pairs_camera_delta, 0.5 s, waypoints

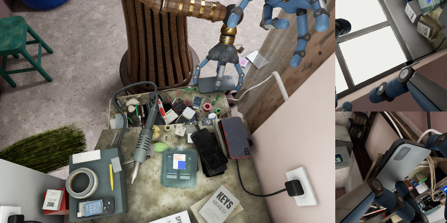R 217 -122 1036, -11 87 48, -15 46 -87, 0, tips 0 34 122, 91 0 180, -2 27 179, -93 -1 180. L 235 -165 560, -40 91 1, -30 -14 94, 84, tips 0 -34 132, 100 0 179, 0 -138 161, -99 0 179. Camera 1721, -1 -40 -92

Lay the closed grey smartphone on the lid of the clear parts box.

R: position x=+0 y=-4 z=-11 rotation rx=-0.1 ry=-0.1 rz=+0.0 thumb thumb_x=+0 thumb_y=+0 thumb_z=+0 index index_x=-7 index_y=+0 index_z=+1 middle middle_x=+1 middle_y=+0 middle_z=+0 ring ring_x=+7 ring_y=+1 ring_z=+1 | L: position x=+0 y=+0 z=+0 grip=+1 thumb thumb_x=+0 thumb_y=+0 thumb_z=-1 index index_x=+0 index_y=+0 index_z=+0 middle middle_x=+0 middle_y=-1 middle_z=-1 ring ring_x=+0 ring_y=+0 ring_z=+0
